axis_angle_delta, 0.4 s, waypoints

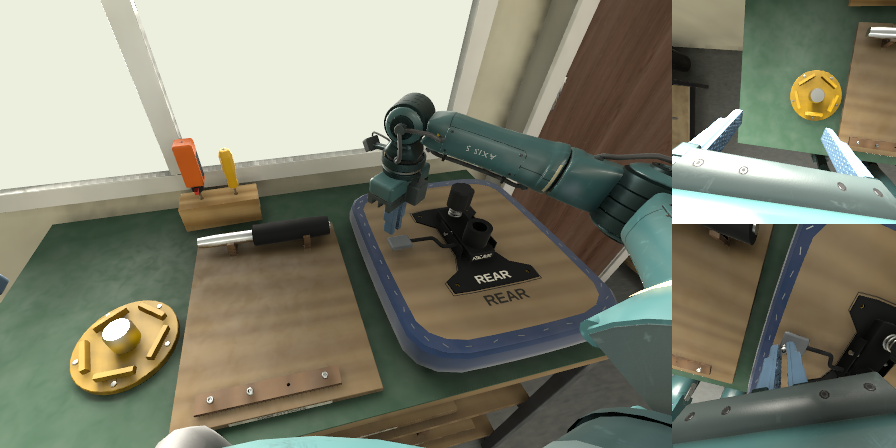R 480 -307 150, 1 0 -100, 39 -92 0, 10. L 474 291 278, 29 8 -95, -29 -94 -17, 110. Base. Head -23 42. Camera 107 -33 552, 69 -29 -66, -39 -92 0

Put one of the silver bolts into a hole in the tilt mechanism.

right position: 6.4 -11.2 -1.0; rotation: -0.05 0.00 1.00 13.9; gripper: 0.0
left rotation: 0.15 -0.76 -0.64 0.1
